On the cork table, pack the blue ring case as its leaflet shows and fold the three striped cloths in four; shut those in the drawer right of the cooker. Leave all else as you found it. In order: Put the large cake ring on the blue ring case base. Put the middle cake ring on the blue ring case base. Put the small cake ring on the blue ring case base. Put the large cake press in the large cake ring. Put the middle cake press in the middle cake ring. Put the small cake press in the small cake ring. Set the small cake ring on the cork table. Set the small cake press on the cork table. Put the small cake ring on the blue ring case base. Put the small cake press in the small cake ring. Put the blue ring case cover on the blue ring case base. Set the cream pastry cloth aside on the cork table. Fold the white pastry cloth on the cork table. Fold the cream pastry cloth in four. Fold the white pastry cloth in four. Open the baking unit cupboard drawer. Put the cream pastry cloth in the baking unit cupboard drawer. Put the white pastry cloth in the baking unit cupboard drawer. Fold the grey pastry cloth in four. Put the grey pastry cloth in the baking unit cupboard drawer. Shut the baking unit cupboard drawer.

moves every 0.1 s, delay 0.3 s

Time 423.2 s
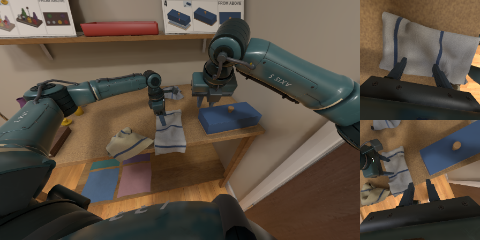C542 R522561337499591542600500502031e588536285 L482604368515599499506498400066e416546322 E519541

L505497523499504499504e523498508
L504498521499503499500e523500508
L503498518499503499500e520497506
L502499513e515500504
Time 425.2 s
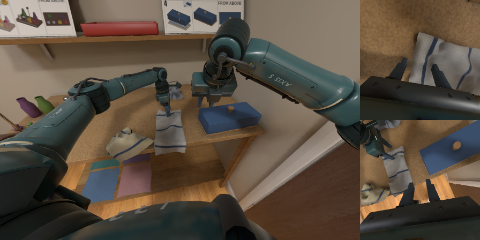C542 R522561337499591542600500502031e588536285 L486608387515599497506496400062e434547327 E519541

L500503500
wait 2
L500503498500500500495
L500503497
L500502495499500500495
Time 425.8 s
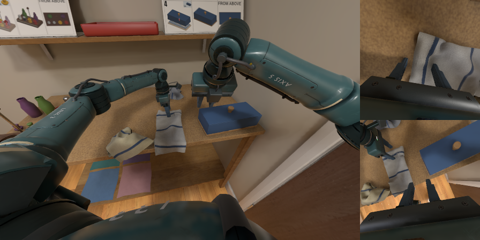C542 R522561337499591542600500502031e588536285 L486609388515599497506496400062e435548328 E519541

L501502494
L501502495499500500495
L501502495
L500502495499500500495
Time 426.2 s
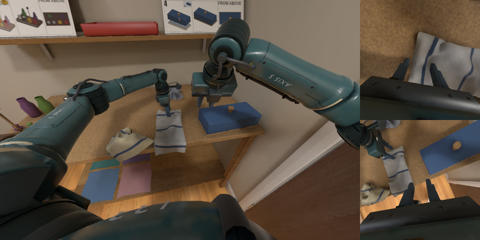C542 R522561337499591542600500502031e588536285 L486609387515599498506497400052e433548327 E519541

L500502495
L500502495499500500495
L500502495
L500502496500500500495
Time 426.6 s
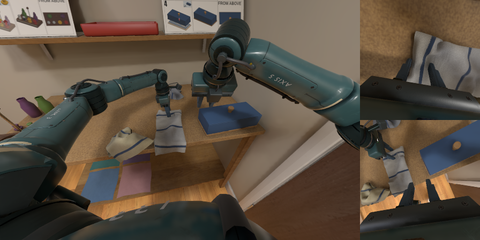C542 R522561337499591542600500502031e588536285 L486609385515599497507496400043e432548327 E519541

L500502496
L500502496500500500495
L500502496
L500502497500500500495
